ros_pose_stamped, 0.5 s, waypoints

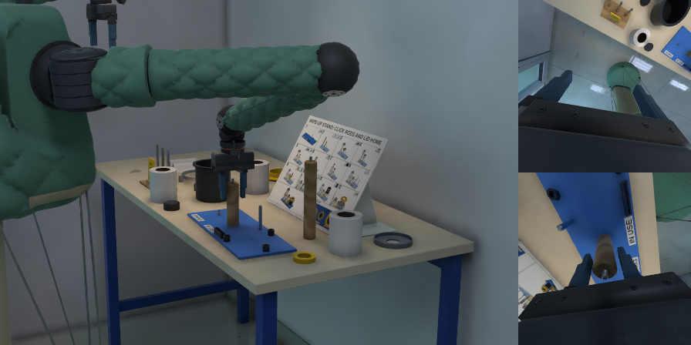R 573 -125 102, 0 0 -100, -94 35 0, 46. L 485 421 485, 0 0 -100, 0 -100 0, 110. Base. Camera -720 -1828 697, 61 75 -24, 78 -63 0
right_pose: {position: {x: 0.5729, y: -0.1254, z: 0.1018}, orientation: {x: 0.571, y: -0.821, z: -0.001, w: 0.000}}
right_gripper: {position: 0.0460}
left_pose: {position: {x: 0.4852, y: 0.4208, z: 0.4854}, orientation: {x: 1.000, y: 0.000, z: -0.001, w: 0.000}}
left_gripper: {position: 0.1100}
base: {forward: 0.0000, left: 0.0000, turn_left: 0.000}

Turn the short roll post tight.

right_pose: {position: {x: 0.5720, y: -0.1251, z: 0.1021}, orientation: {x: 0.569, y: -0.822, z: -0.001, w: 0.000}}
right_gripper: {position: 0.0000}
left_pose: {position: {x: 0.4853, y: 0.4212, z: 0.4852}, orientation: {x: 1.000, y: 0.000, z: -0.001, w: 0.000}}
base: {forward: 0.0000, left: -0.0005, turn_left: 0.000}
